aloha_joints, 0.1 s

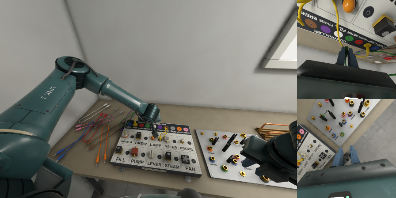R joints 115 61 -111 139 -97 84 -79, 350 -229 187, 24 -10 -97, -40 -92 -1, 22. L joints 105 29 -128 111 -125 70 -61, 507 175 92, 53 25 -81, -42 91 0, 11. Torso joints 440. Base. Head 20 34. Camera 112 30 536, 78 28 -56, 34 -94 0
[1.826, 0.508, -2.229, 1.940, -2.185, 1.226, -1.068, 0.10, 2.007, 1.060, -1.944, 2.425, -1.685, 1.463, -1.383, 0.20, 0.440, 0.000, 0.000, 0.000, 0.348, 0.600]

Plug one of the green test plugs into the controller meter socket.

[1.816, 0.511, -2.235, 1.942, -2.199, 1.224, -1.059, 0.00, 2.007, 1.060, -1.944, 2.425, -1.685, 1.463, -1.383, 0.20, 0.440, 0.000, 0.000, 0.000, 0.346, 0.600]
